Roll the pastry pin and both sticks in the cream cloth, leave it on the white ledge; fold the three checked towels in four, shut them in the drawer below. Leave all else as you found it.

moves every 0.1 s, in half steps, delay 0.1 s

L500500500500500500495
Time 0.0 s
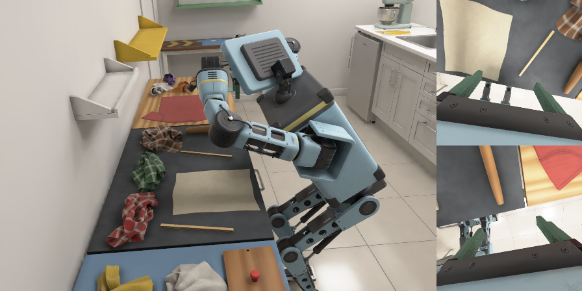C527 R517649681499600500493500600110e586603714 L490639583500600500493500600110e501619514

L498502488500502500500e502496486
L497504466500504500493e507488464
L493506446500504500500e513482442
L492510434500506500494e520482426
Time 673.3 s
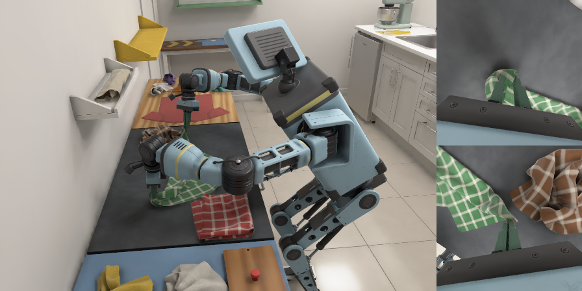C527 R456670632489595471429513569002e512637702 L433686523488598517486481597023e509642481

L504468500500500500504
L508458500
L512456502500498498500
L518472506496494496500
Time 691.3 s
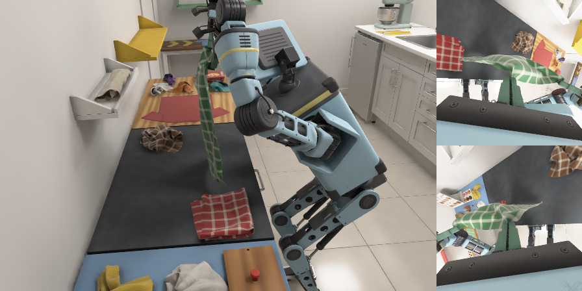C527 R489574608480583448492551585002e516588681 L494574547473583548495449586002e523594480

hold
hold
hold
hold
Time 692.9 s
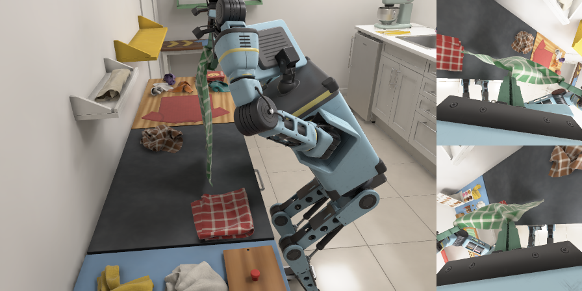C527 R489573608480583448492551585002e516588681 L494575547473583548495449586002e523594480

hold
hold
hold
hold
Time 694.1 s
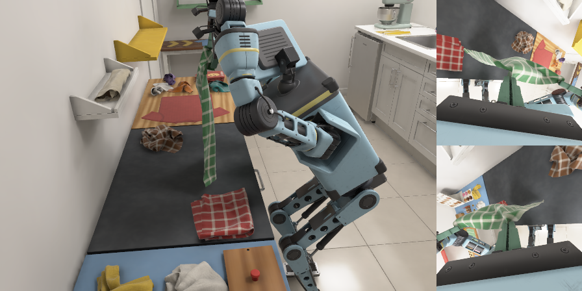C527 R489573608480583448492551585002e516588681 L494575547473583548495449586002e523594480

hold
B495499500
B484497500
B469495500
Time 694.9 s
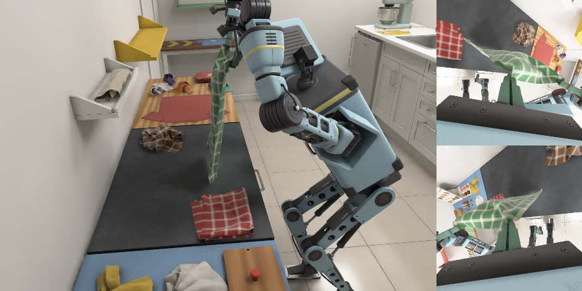C527 R514573614480583448492551585002e540588686 L518574553473583548495449586002e547594486

B448491500
B456493500
B468495500
B481497500
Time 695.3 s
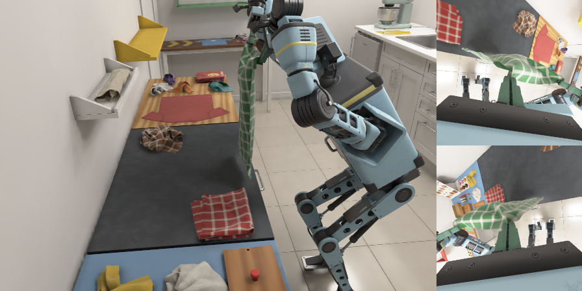C527 R535573619480583448491551585002e560588691 L539574558473583548496449586002e567594490

L490504498
hold
hold
hold
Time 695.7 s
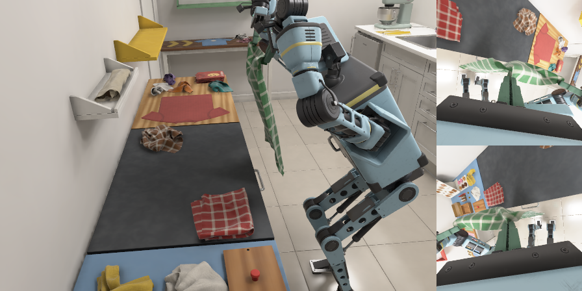C527 R534574618481583448492551585002e561588691 L538575557473583548495449586002e568594491

hold
hold
hold
hold
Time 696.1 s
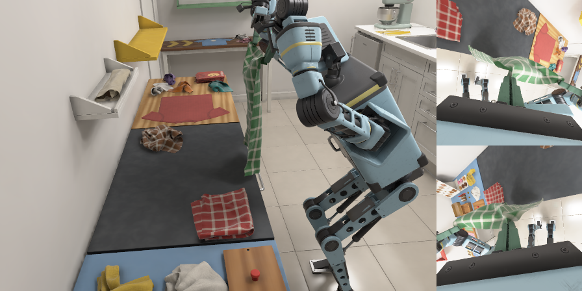C527 R535574619480583448492551585002e561588691 L539575558473583548495449586002e568594491

hold
hold
hold
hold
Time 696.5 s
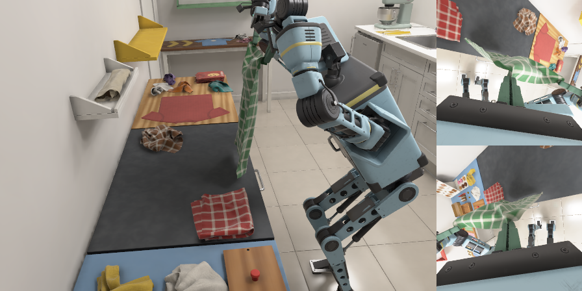C527 R535574619480583448492551585002e561588691 L539575558473583548495449586002e568594491

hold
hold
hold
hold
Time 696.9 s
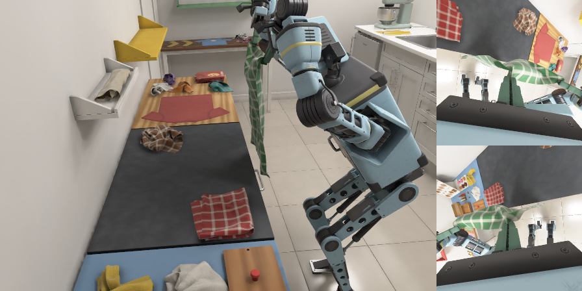C527 R535574619480583448492551585002e561588691 L539575558473583548495449586002e568594491

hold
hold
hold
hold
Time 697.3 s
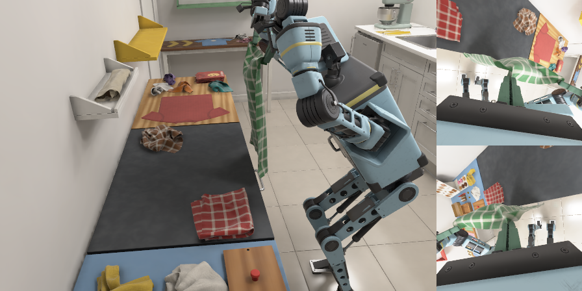C527 R535574619480583448492551585002e561588691 L539575558473583548495449586002e568594491

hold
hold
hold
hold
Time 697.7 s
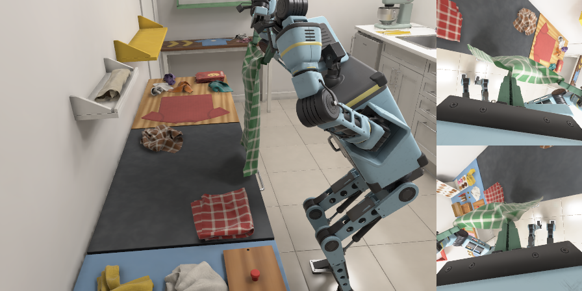C527 R535574619480583448492551585002e561588691 L539575558473583548495449586002e568594491

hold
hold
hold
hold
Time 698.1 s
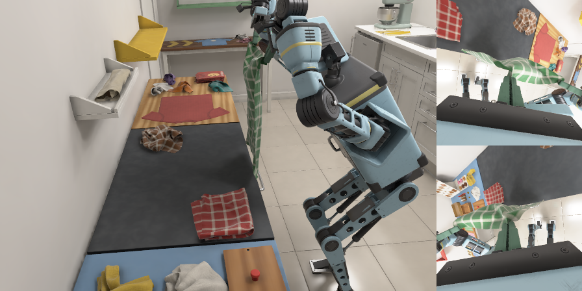C527 R535574619480583448492551585002e561588691 L539575558473583548495449586002e568594491

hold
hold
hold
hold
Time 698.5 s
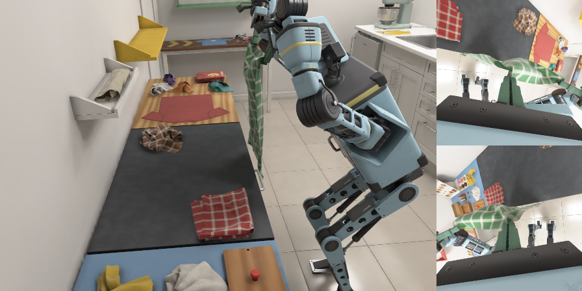C527 R535574619480583448492551585002e561588691 L539575558473583548495449586002e568594491

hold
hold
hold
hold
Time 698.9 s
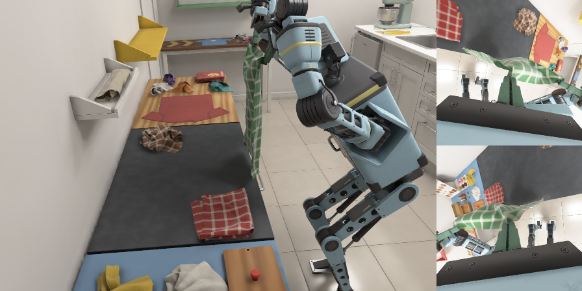C527 R535574619480583448492551585002e561588691 L539575558473583548495449586002e568594491

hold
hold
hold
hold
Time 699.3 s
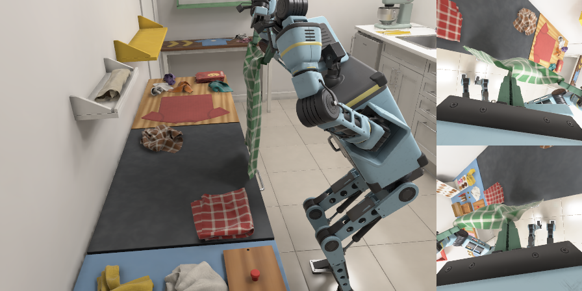C527 R535574619480583448492551585002e561588691 L539575558473583548495449586002e568594491

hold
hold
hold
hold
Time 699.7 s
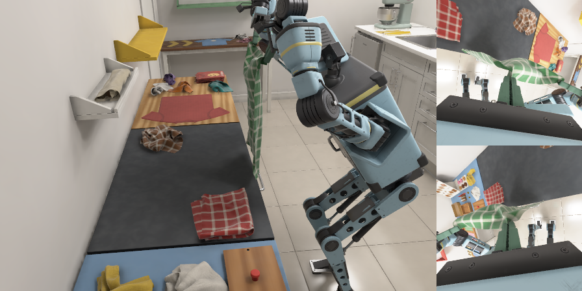C527 R535574619480583448492551585002e561588691 L539575558473583548495449586002e568594491

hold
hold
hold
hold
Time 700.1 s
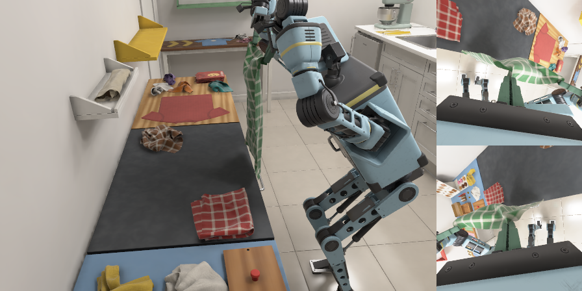C527 R535574619480583448492551585002e561588691 L539575558473583548495449586002e568594491

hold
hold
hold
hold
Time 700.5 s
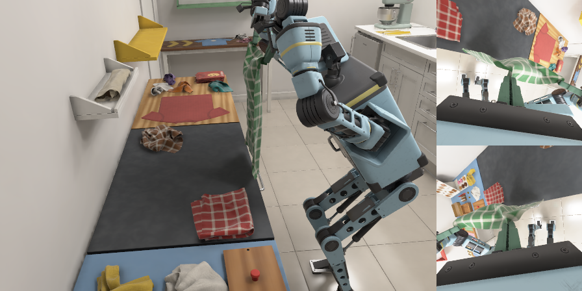C527 R535574619480583448492551585002e561588691 L539575558473583548495449586002e568594491

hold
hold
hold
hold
R508500502500500498500 L508500500500500498500
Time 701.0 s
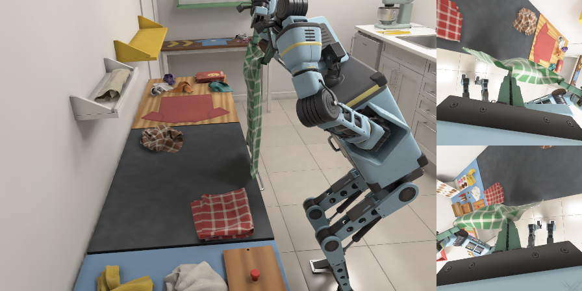C527 R535574619480583448492551585002e561588691 L539575558473583548495449586002e568594491

R518500504500498494500 L518500500500502496500
R526500507500498494500 L526500499502502494500
R528502507500500494500 L530500499502502494500
R528502507500500492500 L530500499502502494500
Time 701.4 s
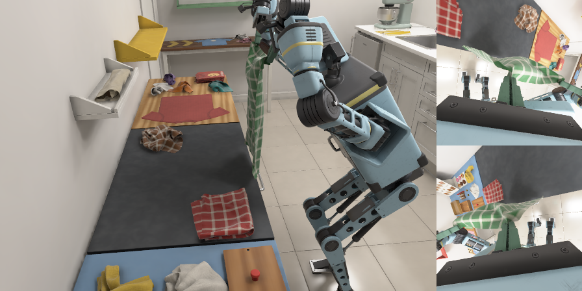C527 R539574620484584448493551585002e562588693 L543575557476584549494448585002e569594490

R528502507500498492500 L528498501500502494500
R524502507500498494500 L524500501500502492500
R520502504498498494500 L520500500502502494500
R514504502500500494500 L512502500502502494500
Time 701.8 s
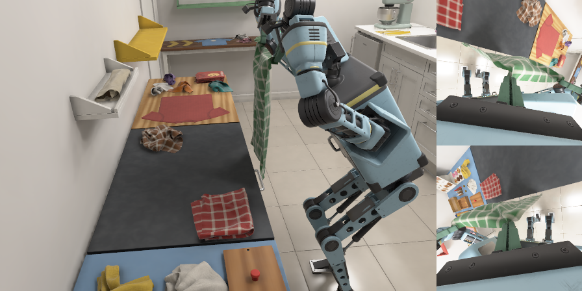C527 R545574621488585448495552585002e562589694 L549575557481585550493448585002e570594489

R506510500500500496500 L506506500500502496500
R502522500502500496500 L502520500498502498500
R500532502 L500532500498502498500
R498544500 L500544500
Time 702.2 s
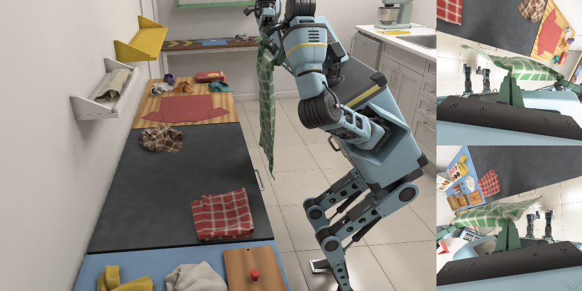C527 R546578621491585449496551586002e561592696 L551578557484585550492449586002e569597488

R498550500502498498500 L500550500500500498500e507526470
R500554500e499526524 L500554500498500498500e517520464
R500552500502500498500 L500554498e511522470
R500548502502500500500 L500550500498500500500e503526478
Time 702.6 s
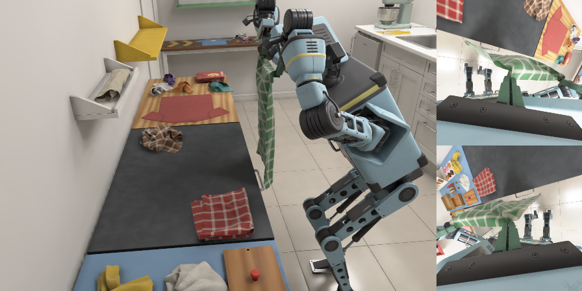C527 R546589621493586450496550587002e561598701 L551589557485586549492450586002e570602481

R496544500504500500500 L496546500496500500500
R486540500504502502500 L486540500494500502500
R476536499504502506500 L476536497494498504500
R468536499506502506500 L466536497494498504500
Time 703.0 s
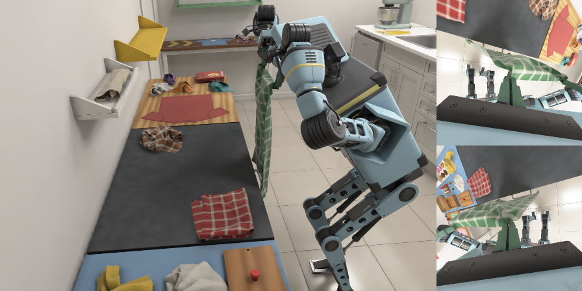C527 R544599621491587452496548588002e560602704 L548599557484587546492453588002e570607479

R460534497506502506500 L460534495494498506500
R452534495506502506500 L452534495494498506500
R448532495506502506500 L448532497494498506500
R446532497506502506500 L448532497492498506500
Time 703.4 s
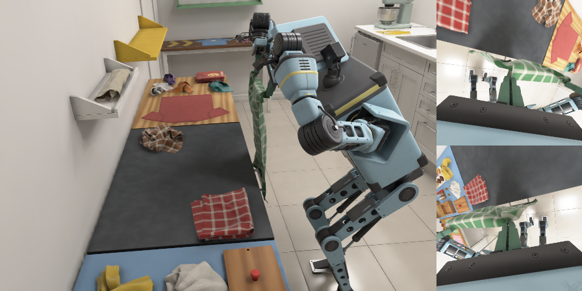C527 R535606620486589456495544590002e557605702 L539606556480589542492456590002e567611480

R448532497506502506500 L448532495492498506500
R452532497506502506500 L450532495494498506500e494512502
R454532497504502506500 L454530497496500506500e498510498
R454532497502502506500 L454530495496500506500e492514504
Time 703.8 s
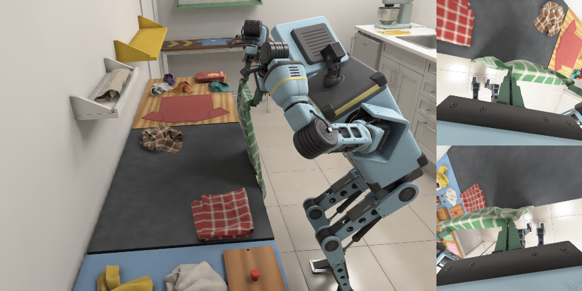C527 R523613620482590460494540592002e554609700 L528614556476590537493460592002e566614480

R452532497502502506500 L452532497498498506500e492520502
R452534497502502506500 L452534497498498506500
R452532497502502506500 L452532495496498506500
R450530497502502508500e492506492 L452530495496498506500
